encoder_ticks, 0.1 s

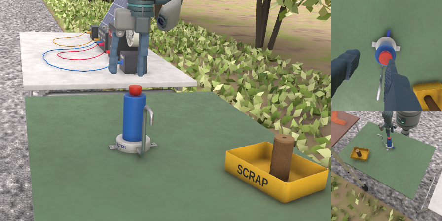R joints -13 33 106 1 41 99, 551 123 1003, 0 1 -100, 100 7 0, 52. Torso joints 264. Camera 477 -971 1250, 13 94 -30, 99 -12 6
1899,2424,3250,2054,2516,3169,52,264

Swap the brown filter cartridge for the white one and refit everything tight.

1899,2368,3296,2054,2528,3169,52,264
